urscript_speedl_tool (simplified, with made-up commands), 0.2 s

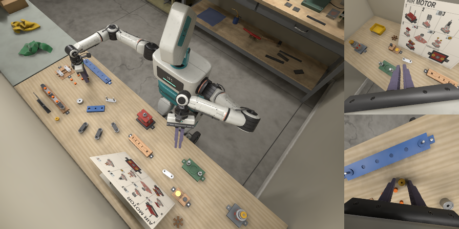R -594 1128 911, 0 100 0, 29 0 -96, 42. L 60 928 330, -6 82 -57, -100 0 10, 9. Base. Camera 1151, 3 88 48, 100 -3 0

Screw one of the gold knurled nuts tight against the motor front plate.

right: speedl(in_tool([0.000, 0.000, 0.000, 0.00, 0.00, 0.00]), a=5)
right: rq_move(216)
left: speedl(in_tool([0.000, 0.000, 0.000, 0.00, 0.00, 0.00]), a=5)
left: rq_move(236)
set_base([0.000, 0.000, 0.00])
